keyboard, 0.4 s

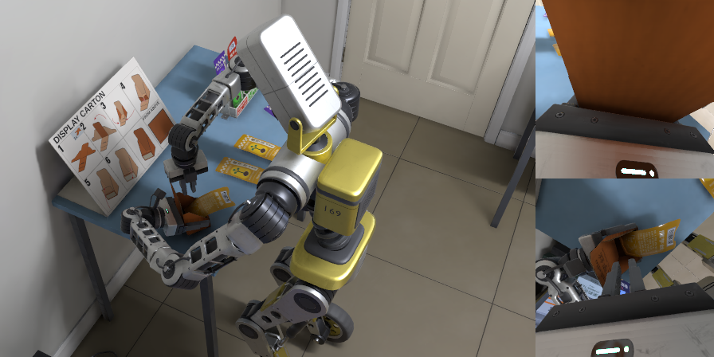R -200 1441 1208, 0 100 0, 91 0 41, 15. L -176 1559 1216, 88 27 39, 40 0 -91, 83. Base. Camera 2363, 1 76 66, 100 -2 0

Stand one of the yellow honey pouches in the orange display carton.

R> a16 r12 s8 L> x5
